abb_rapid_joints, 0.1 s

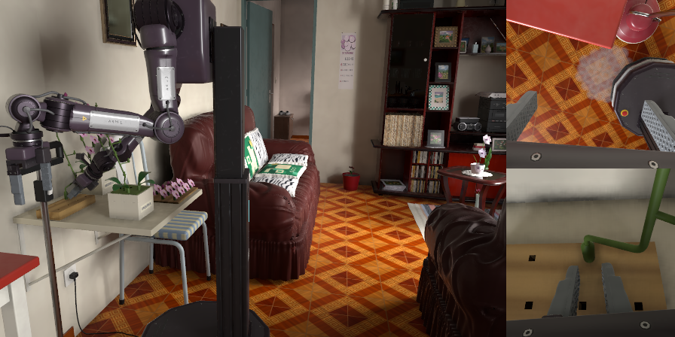R joints 23 22 -70 54 18 -30 67, 565 -179 54, 71 -7 -70, -10 -100 0, 23. L joints -5 -3 37 110 3 -104 -40, 342 439 252, 0 0 -100, 0 -100 0, 110. Torso joints 912. Base. Camera -240 1373 542, 4 -97 -23, -100 -4 0
T_ROB_R: MoveAbsJ [23.0,21.6,-69.7,54.4,17.7,-29.5,66.6], vmax, fine, tool0;
T_ROB_R: g_MoveTo 22.8;
T_ROB_L: MoveAbsJ [-4.9,-2.9,37.3,110.1,2.9,-104.4,-40.2], vmax, fine, tool0;
T_ROB_L: g_MoveTo 110.0;
Set_torso [912.2];
Set_base [0.0,0.0,0.0];

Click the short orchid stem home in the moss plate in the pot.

T_ROB_R: MoveAbsJ [23.8,20.5,-69.4,52.8,17.7,-29.3,66.6], vmax, fine, tool0;
T_ROB_L: MoveAbsJ [-4.9,-2.9,37.3,110.0,2.9,-104.4,-40.2], vmax, fine, tool0;
